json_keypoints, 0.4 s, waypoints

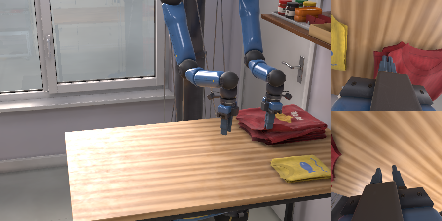R 577 -179 114, 1 0 -100, 56 -83 1, 31. L 571 47 91, 1 -7 -100, -99 12 -2, 4. Base. Camera 2070 -1130 944, -84 38 -39, 41 91 1
{"right": {"points": [575.8, -178.4, 233.8, 562.5, -157.4, 113.7, 591.3, -200.0, 114.0]}, "left": {"points": [569.9, 55.9, 210.6, 559.3, 48.5, 90.7, 583.3, 45.5, 91.2]}, "base": [0.0, 0.0, 0.000]}

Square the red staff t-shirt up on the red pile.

{"right": {"points": [570.5, -159.0, 237.3, 553.4, -142.7, 116.8, 592.6, -176.0, 117.7]}, "left": {"points": [562.5, 67.9, 220.3, 557.3, 55.9, 100.6, 577.1, 53.4, 101.6]}, "base": [0.0, 0.1, 0.000]}
